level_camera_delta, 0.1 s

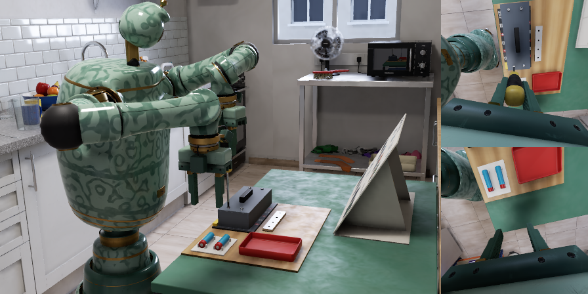R -43 391 1094, 0 100 1, 92 0 -38, 50. L 7 341 1350, 3 100 1, 76 -2 -65, 29. Base. Camera 568, -1 24 97, 100 3 0

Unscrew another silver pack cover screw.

R500500500 L501500500500444502490 B500500500
